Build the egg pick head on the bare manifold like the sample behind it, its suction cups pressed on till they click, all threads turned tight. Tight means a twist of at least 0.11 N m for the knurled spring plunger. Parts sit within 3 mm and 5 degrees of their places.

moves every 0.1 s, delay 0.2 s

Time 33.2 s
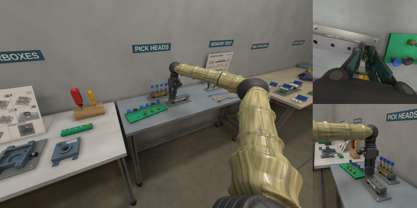C534 R536619464500600501402500478014e611560370

R499499499500551501500e500498500
R500499499500550501500
R500499499500550501500e500498500
R500499499500551501500
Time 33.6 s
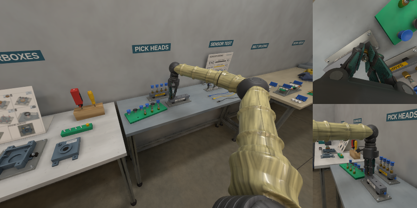C534 R536619464500600500420500560014e611559370

R500499499500551501500e500501501
R500499499500550500500
R500499499500551501500
R499499499500550501510e500498500
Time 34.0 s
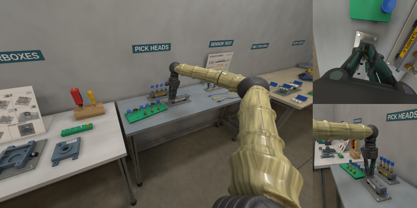C534 R536619464500600500485500599014e611558370

R499499499499534500500
R500499500500513500500
hold
R500499499500500500500
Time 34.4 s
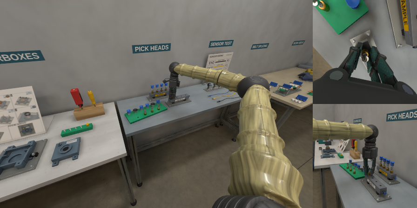C534 R536619464500600500533500594024e610558370

hold
hold
R499500499500478500500
R499499499500457500500e501504500
R499499499500449500500
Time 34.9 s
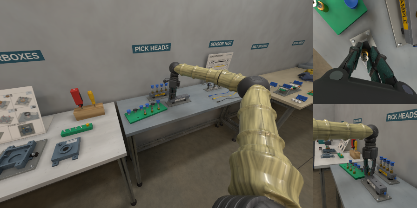C534 R536619464500600500530500595024e611558370

R500500500500449500500
R500499500501448500500e501503500
R499498499501448500500
R499499499501448499500e501505500
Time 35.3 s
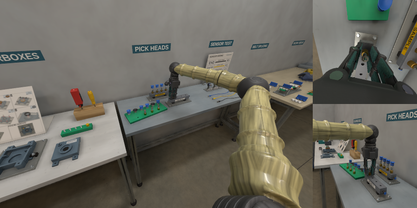C534 R536619464500600500456500590024e611559370

R499499499501449499500
R500500499500449499500
R500499500500449500500e500501500
R499499500500449500500
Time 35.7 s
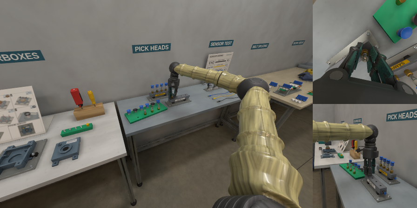C534 R536619464500600501405500532024e611560370

R499499499500449500500e500504501
R499499499501448500500
R500500499501449499500
R499499499501449499500e500502500
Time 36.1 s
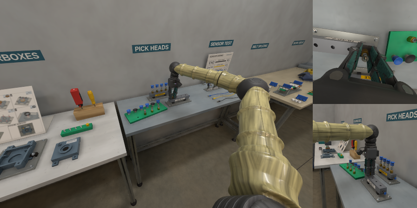C534 R536619464500600500406500466024e611561370

R498499500500448500500
R500500500500448500500e500505501
R500499499501448500500
R500499499501449499500
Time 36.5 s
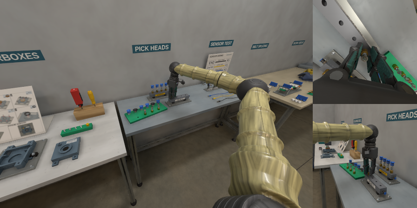C534 R536619464500600500457500410024e611561370

R499498499501450499500e499501501
R499499499500449500500
R500500499500448500500e500504501
R500499500501448500500
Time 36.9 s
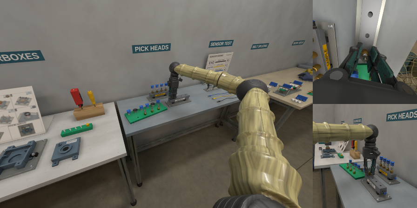C534 R536619464500600500542500409024e611562370

R499500499501449499500
R499499499500449499500e500503500
R499499499500448500476
R500500500500462500500
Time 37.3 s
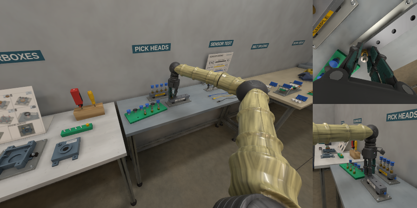C534 R536619464500600500594500465024e611563370

R500499500501483500500
R499499499500496500500
R499499499500500500500
R499499499500514500500
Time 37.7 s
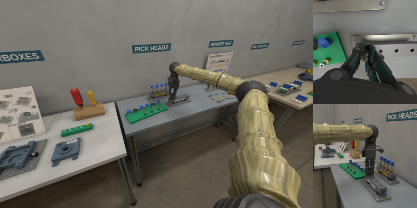C534 R536620464500600500600500509014e611564370

R500499499500534500500e500501500
R500499499500546500500
R500499499500550500500
R499499499500551500500e500499500
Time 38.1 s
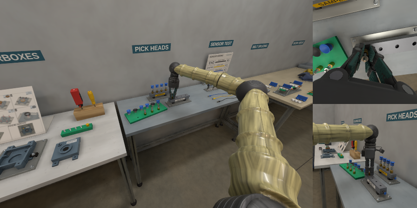C534 R536619464500600500597500475014e611563370

R499499499499551501500
R500499499499551501500
R500499499500550500500e500500500
R500499499500551500500
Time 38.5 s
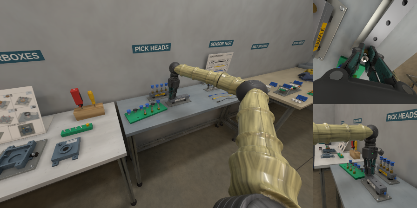C534 R536619464500600500553500415014e611562370

R500499499500551501500
R499499499500551500500e500500500
R499499499499551500500
R500499499499551501500
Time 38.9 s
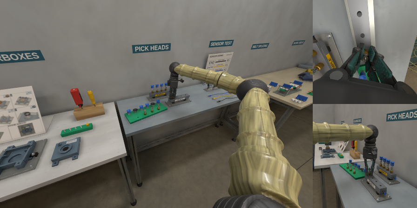C534 R536619464500600501479501402014e611562370

R500499499500550501500e500498500
R500499499500550501500
R500499499499551501500e500500500
R499499499499551501500
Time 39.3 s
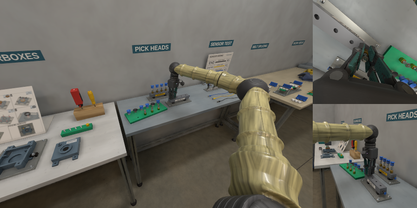C534 R536619464500600501417500445014e611560370

R499499499499552501500e500499500
R499499499499551501500
R500499499500551501500e500498500
R500499499500551501500
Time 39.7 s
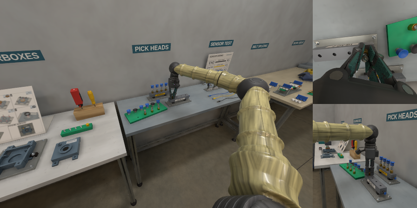C534 R536620464500600500402500519014e611560370

R500499499500550501500e500501501
R500499499500551501500
R500499499500551501500
R500499499500542501500e500498500
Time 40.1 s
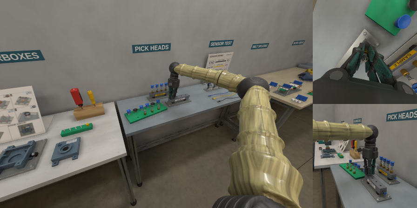C534 R536619464500600500435500576014e611559370

R499499499500521500500
hold
R499499499500502500500
hold
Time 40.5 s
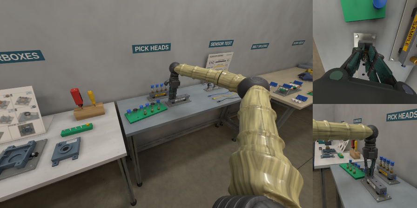C534 R536619464500600500485500599014e611558370

hold
R500499499500501500510
hold
hold
hold
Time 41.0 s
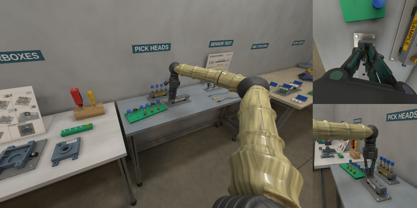C534 R536619464500600500486500599022e611558370

R499499500
hold
hold
hold
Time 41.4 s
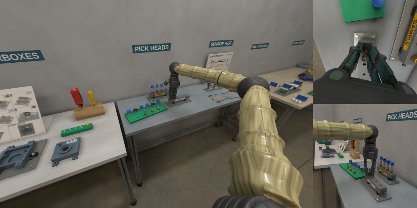C534 R536619464500600500486500599024e611558370

R500487499500489500500
R498473498500478500500
R492462493500467500500e498490499
R483461487500460500510e497493500
R472472478500457499500
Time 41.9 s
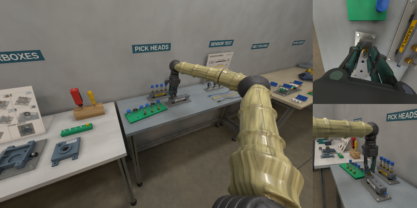C534 R535612463500600500464500593024e610556369

R463487471500456499500
R457497467500455500500e493497503
R457502467500456500500e491501505
R458506467500455500500e488501507
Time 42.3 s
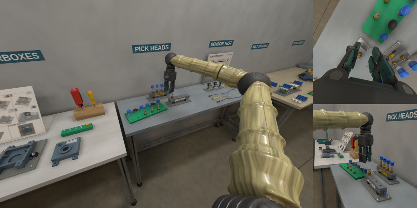C534 R523602453500600500415500552034e608553370

R458509467500455500500e488502507
R457511467500455500500e485501508
R458512468500456500500e484501508
R459515468499456500500e482503509
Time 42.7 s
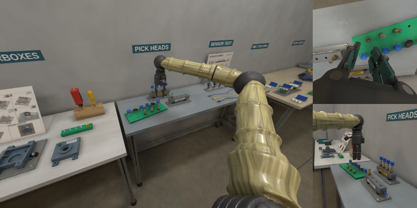C534 R504605439500600501401500486034e603553373

R461517469499457500500e482504509
R468517475500463500500e484505508
R475516481500471500500e488505506
R486513488500484501500
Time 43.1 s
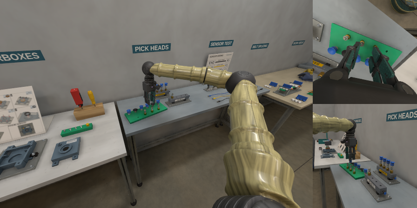C534 R487612426500600500430501428034e595555377

R493510494500494501500
R498506498
R499503500
hold
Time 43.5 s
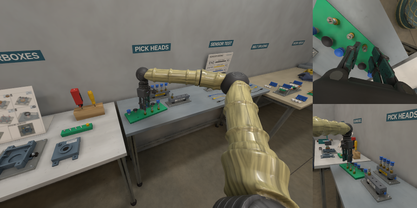C534 R481617422500600501447500415034e593556378

hold
hold
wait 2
R500505500
R500512500
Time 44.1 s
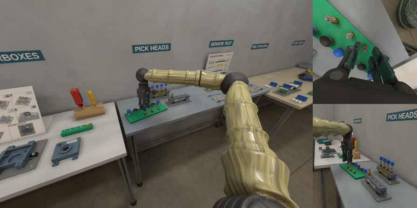C534 R481618422500600500447500415034e593556378

R500519500
R500522500e499510502
R500519499e499510502
R500515499
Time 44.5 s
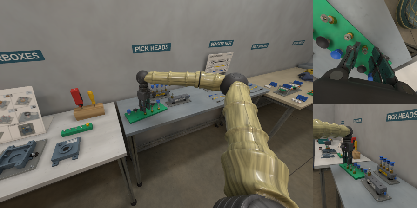C534 R481623422500600501447500415034e593557378

R500509500500500500500
R499505499
hold
hold
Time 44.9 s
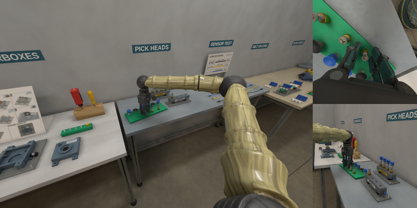C534 R481630422500600500447500415034e593560379

R500499500500500500466
hold
hold
hold
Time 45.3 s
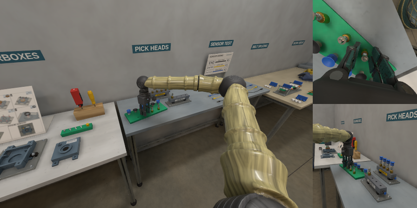C534 R481630422500600500447500415030e593560379

hold
hold
R500487500500492500500
R502474501500482500500
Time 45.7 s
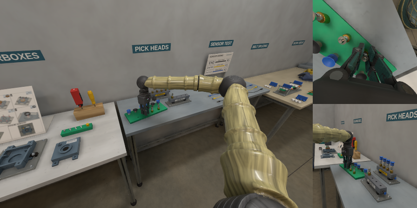C534 R481630422500600500447500415014e593560379

R509461506500474500500e506490496
R517457511500469500500e511492494
R527460519500466500500e514494493
R533467524501465499500e517496492
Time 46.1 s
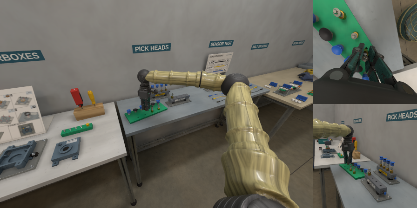C534 R484618424500600500474500403014e594558378

R536474526501465499500e517498492
R539479528501465499500e517500492
R541485530500465500500e515502493
R542489530501465500500e515503493
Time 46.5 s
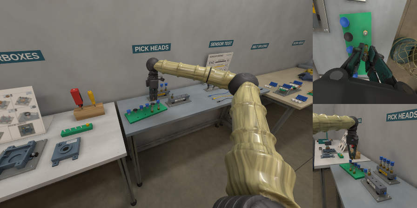C534 R501603436500600500533500406014e603556373

R542493530501465499500e514504493
R543496530501465499500e511504495
R542500531501465500500e511505495
R542504530501465500500e509505496
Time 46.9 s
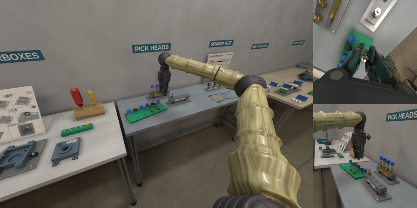C534 R518600448500600500572500430014e608557371

R542508530501464499500e507506497
R540512529501466499500e505507498
R532514524501471499500e504509499
R523515517501477499500
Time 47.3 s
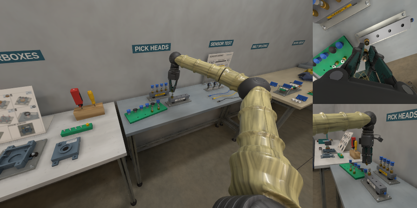C534 R539603463499600499598500483014e612560369

R514514510501483500500
R506511504501490500500
R501506500501495499500
hold
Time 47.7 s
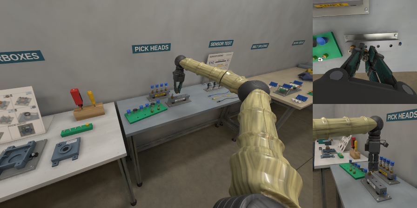C534 R546610468499600500600501509014e613563369

R499499499500499500500
hold
hold
hold
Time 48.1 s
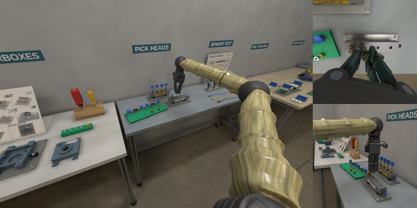C534 R546611468500600500599500511014e613563369

hold
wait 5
R500503500500499500500
R500507500500497500500
R500511499500496500500
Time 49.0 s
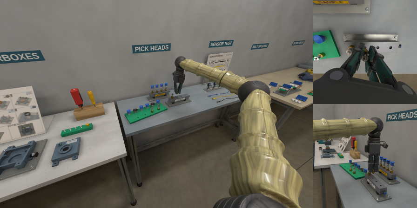C534 R546611468500600500599500511014e613564369

R499512499500497500500
R499511499500498500500
R499509499
R500506499
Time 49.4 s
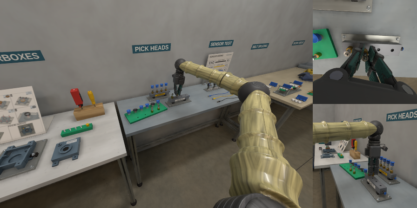C534 R546616468500600500599500516014e613565369

R500504499
hold
hold
R499502499500521500500e501502499
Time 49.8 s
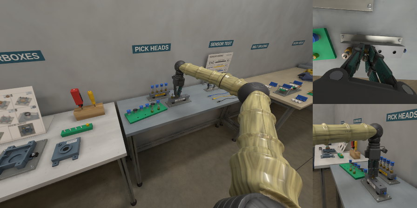C534 R547618468500600500599500516014e614565369

R499502499500543500500
R500502499500551500500e501502500
R500502499500551500500
R500502499500551501500
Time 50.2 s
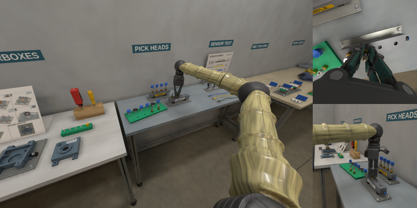C534 R546617468500600500597500476014e614565369

R499502500500551501500e500500500
R499502500499551500500
R499502500499552500500e500500499
R500501499500552501500
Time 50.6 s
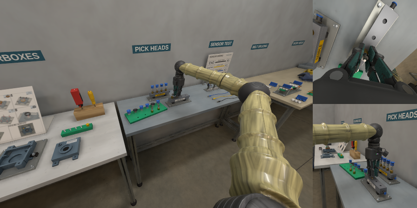C534 R546618469500600500545500411014e613564369

R500501499500551500500e501502500
R500501499499551500500
R499501500500551501500
R499501500500551500500
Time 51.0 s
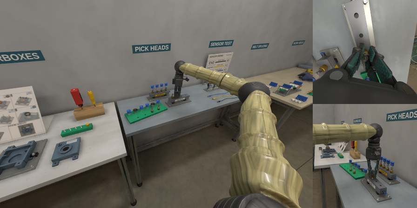C534 R546618468500600500470500405014e614565369

R500501500499551500500e499501500
R500501499500551501500
R500501499500552501500
R500500500499552501500e499499501
